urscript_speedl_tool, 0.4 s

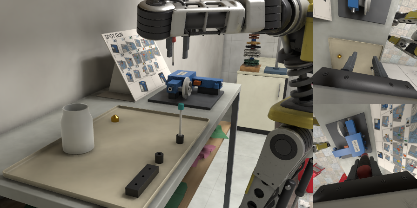R 72 115 1365, 2 100 0, -91 2 41, 29. L 71 168 1048, 0 100 0, 89 0 -47, 46. Base. Camera 391, 0 31 95, 100 -1 0

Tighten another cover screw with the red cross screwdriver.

speedl(in_tool([-0.032, -0.002, 0.017, 0.00, 0.02, -1.98]), a=5) # right
rq_move(211) # right
speedl(in_tool([0.000, 0.000, 0.000, 0.00, 0.00, 0.00]), a=5) # left
rq_move(149) # left
set_base([0.000, 0.000, 0.000])
